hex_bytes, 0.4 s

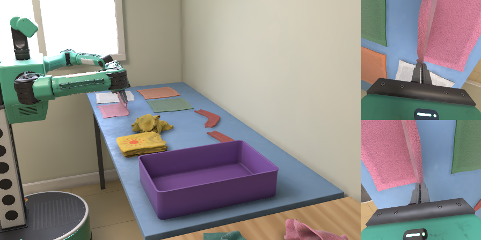R -336 649 2136, 26 96 9, 91 -27 32, 3. L -415 648 2338, 26 96 10, -90 28 -32, 4. Base. Camera 740, -1 34 94, 100 2 0

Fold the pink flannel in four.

7F45DA7A46918007FFFFF804A2F7AB9848027FDF11800800800
